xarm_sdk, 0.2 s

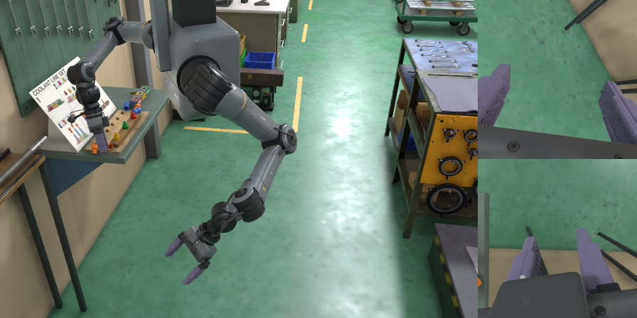R 320 -259 897, -8 31 -95, 18 94 29, 41. L 196 379 818, 67 -7 -74, 26 -91 32, 94. Base. Camera 367 1333 1791, -30 -79 -53, -93 36 -1
right.set_servo_cartesian([320.3, -259.2, 896.8, 162.8, -7.5, 171.7])
right.set_gripper_position(371)
left.set_servo_cartesian([196.0, 378.7, 818.0, 157.0, -36.1, 30.1])
left.set_gripper_position(850)
base.move(0.0, 0.0, 0.0)

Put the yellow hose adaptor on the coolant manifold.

right.set_servo_cartesian([302.4, -304.5, 904.1, 170.6, -9.6, 149.0])
left.set_servo_cartesian([195.8, 378.8, 817.7, 157.0, -36.1, 30.0])
